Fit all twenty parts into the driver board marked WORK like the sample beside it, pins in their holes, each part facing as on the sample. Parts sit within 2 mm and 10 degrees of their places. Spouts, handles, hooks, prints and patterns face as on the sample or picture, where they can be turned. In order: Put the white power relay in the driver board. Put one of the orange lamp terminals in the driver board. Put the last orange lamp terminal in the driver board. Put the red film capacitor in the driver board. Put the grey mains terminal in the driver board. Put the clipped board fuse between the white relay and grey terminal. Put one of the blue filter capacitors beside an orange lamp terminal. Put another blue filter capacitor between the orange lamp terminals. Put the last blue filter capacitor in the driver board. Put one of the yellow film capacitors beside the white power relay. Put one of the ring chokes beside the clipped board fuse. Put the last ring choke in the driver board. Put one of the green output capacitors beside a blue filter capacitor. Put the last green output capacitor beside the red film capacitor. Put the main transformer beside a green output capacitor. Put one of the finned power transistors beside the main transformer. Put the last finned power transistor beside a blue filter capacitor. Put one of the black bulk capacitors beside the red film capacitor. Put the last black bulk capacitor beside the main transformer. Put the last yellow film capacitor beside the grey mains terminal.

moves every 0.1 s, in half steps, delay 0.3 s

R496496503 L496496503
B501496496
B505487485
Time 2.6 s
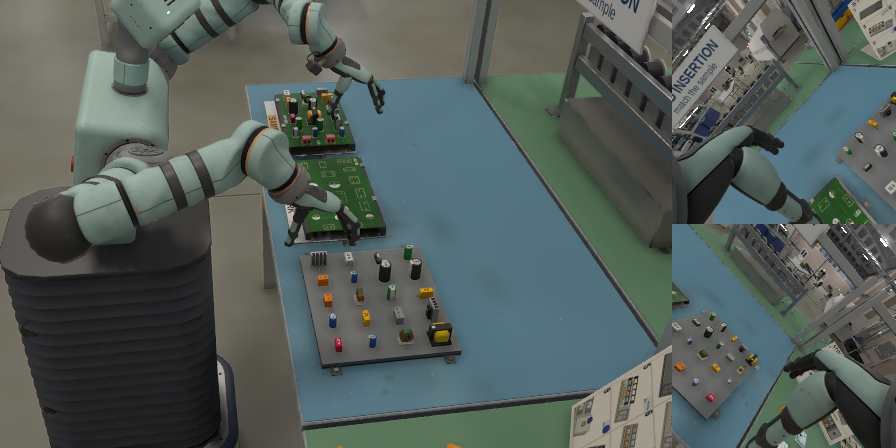C537 R504681486500600500598500518081t513490603i518589604m503590605e415654453 L519676584500600500402500482081t513510603i518411604m503410605e467636650

L499498496 B509475471
B512464458
B515454448
R501502487 B518446440
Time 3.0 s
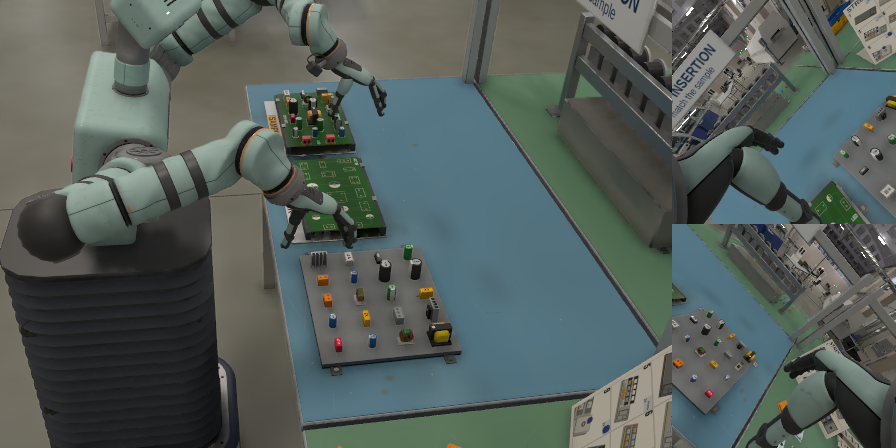C537 R502680483500600500599500516081t513490603i518589604m503590605e414654450 L520675581500600500401500484081t513510603i518411604m503410605e470636646

R496498495 B518442434
B518441433
B517444436
B516449442
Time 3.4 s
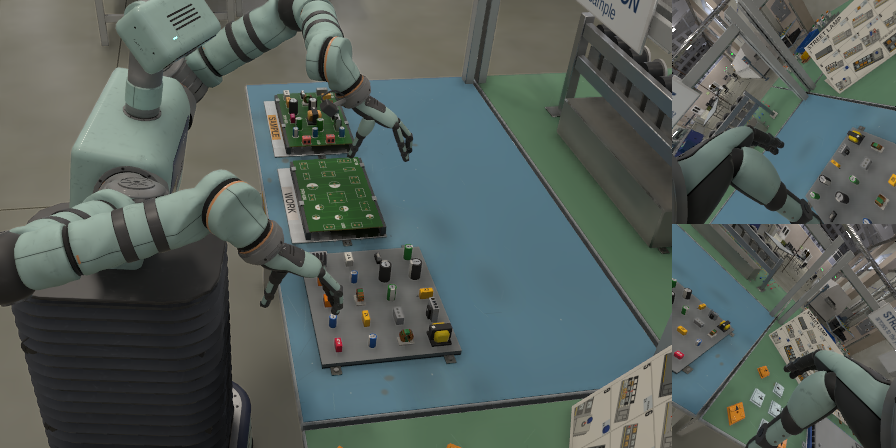C537 R497681448500600500600500501081t513490603i518589604m503590605e404654430 L529676542500600500400500499081t513510603i518411604m503410605e489636615

B514456450
B511466461
B508478474
B504491489
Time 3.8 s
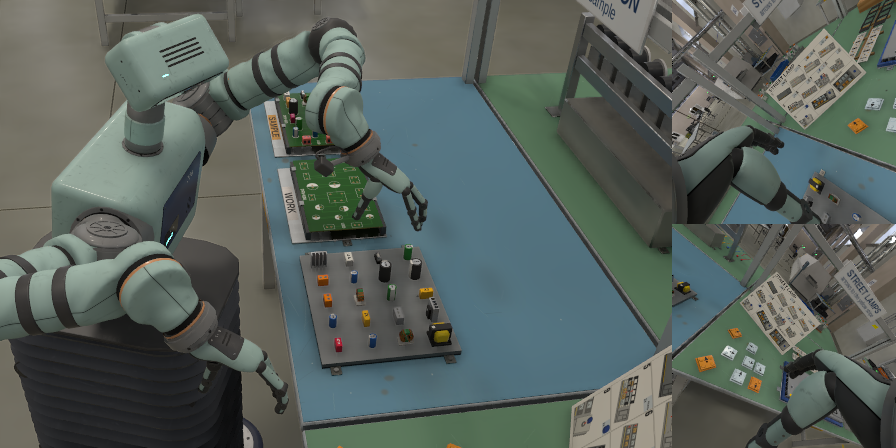C537 R479682402500600501598500479081t513490603i518589604m503590605e386654408 L530676488500600501402500521081t513510603i518411604m503410605e506636574

hold
hold
hold
hold
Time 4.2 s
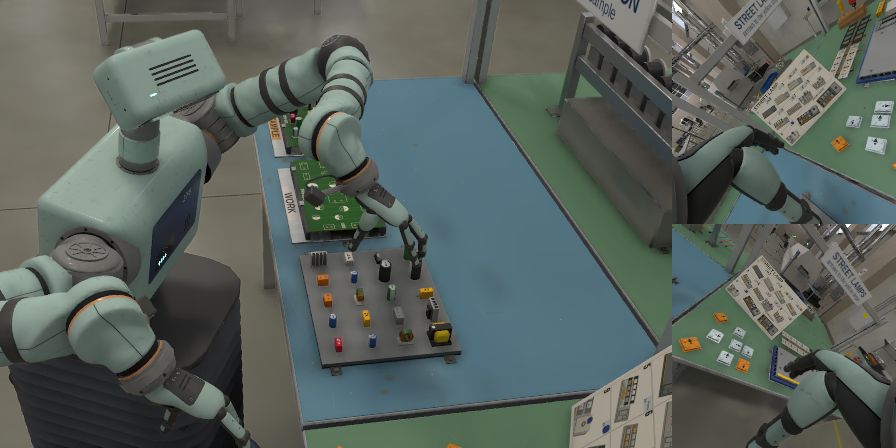C537 R471682390500600501596500473081t513490603i518589604m503590605e377654400 L528676472500600501404500527081t513510603i518411604m503410605e511636555

hold
hold
hold
hold
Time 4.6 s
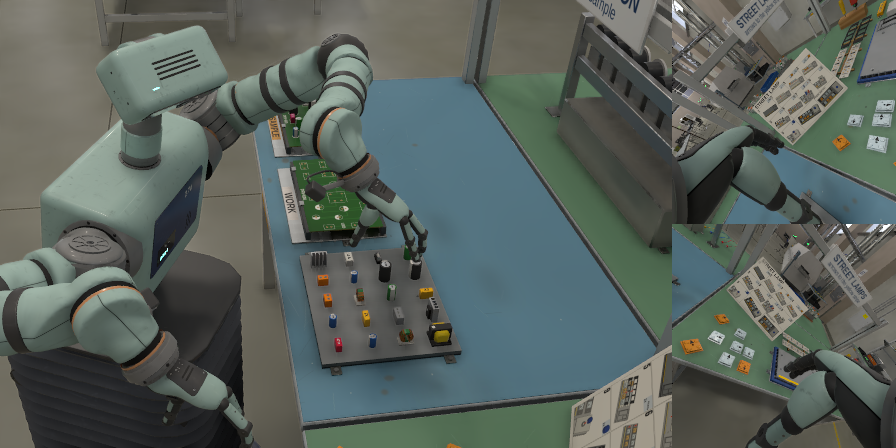C537 R472681392500600500596500473081t513490603i518589604m503590605e377654400 L529676474500600500404500527081t513510603i518411604m503410605e510636555

R496492505e501490502 L496492505
R497482502e496466511 L496482501e489478496
R496466501e494440515 L494466502e480458500
R494452502499500498500e494428515 L494452505499500498500e478450501
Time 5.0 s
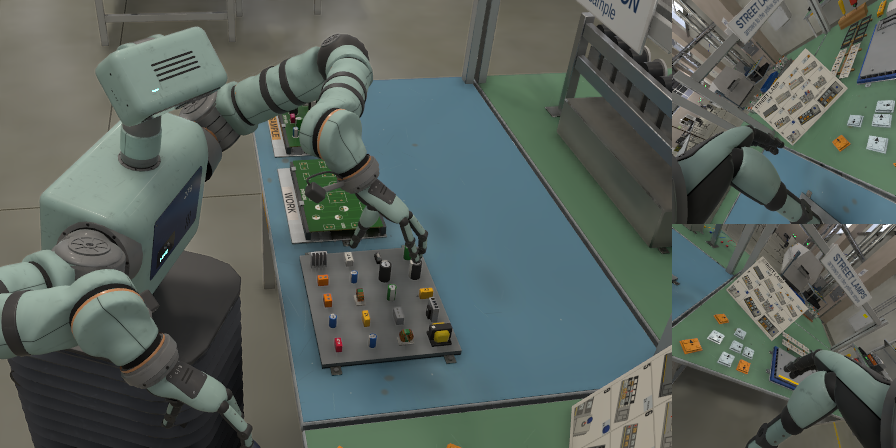C537 R472681391500600500596500473081t513490603i518589604m503590605e377654400 L529676473500600500404500527081t513510603i518411604m503410605e511636555

R494444505e497428512 L496442505e477448500
R496450505e501438504 L498450504e482456496
R502458503e502446499 L500460503e488460497
R503458500e502448499 L501460502e488460497
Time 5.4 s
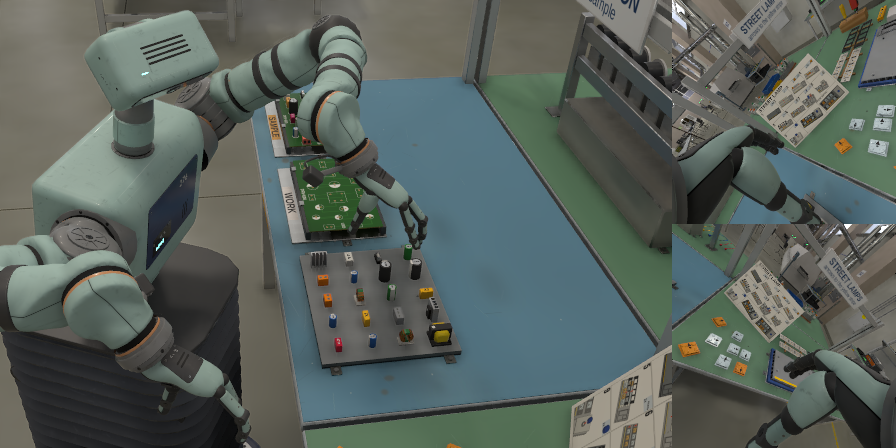C537 R471673391500600500596500473081t513490603i518589604m503590605e376643403 L528667473501600500404501527081t513510603i518411604m503410605e507628555

R500460500e500450500 L501462502e488462497
R500462503e500454497 L500462503e490464497
R498460504e500452497 L498460504e490464497
R500458503e502450499 L500460503500500500500e489462496
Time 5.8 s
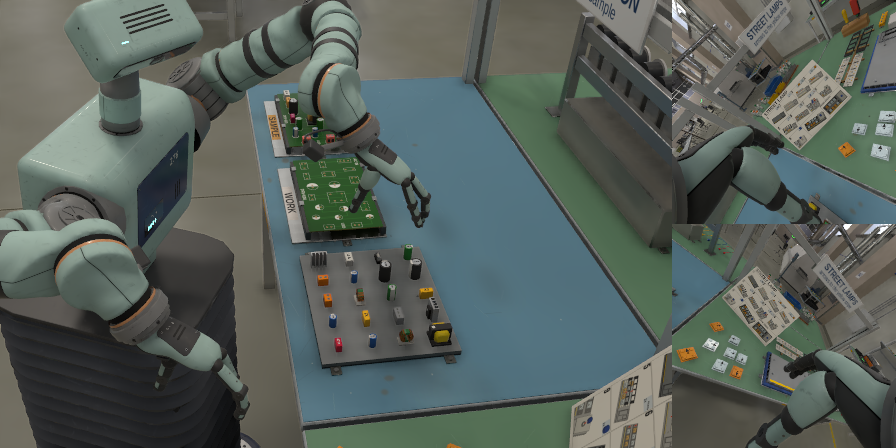C537 R471665391500600500596500473081t513490603i518589604m503590605e376630404 L528659473500600500404500527081t513510603i518411604m503410605e503618555

R500460503e504450499 L502462503e491464494
R501468502e503452498 L502470503e495468496
R502482503500500500500e504462499 L501484502e499478496
Re504480502
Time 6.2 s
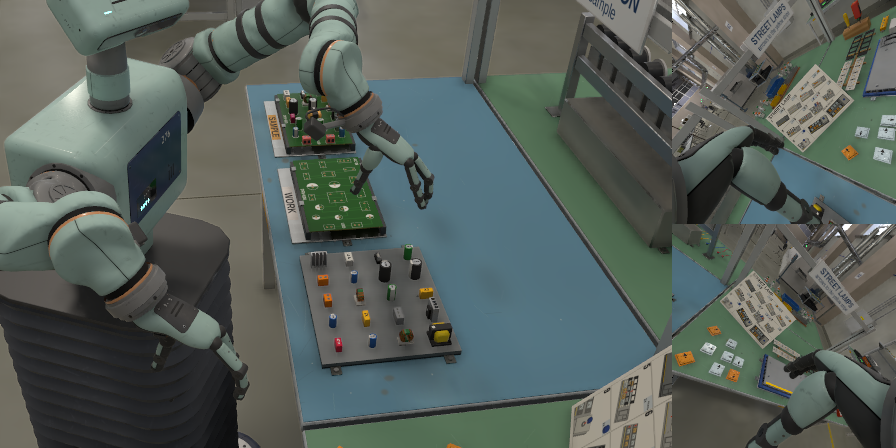C537 R471655391500600500596500473081t513490603i518589604m503590605e376619404 L528649473500600500404500527081t513510603i518411604m503410605e500609555

R500498503500500500500 L500500503
hold
L498494504500500500500
hold
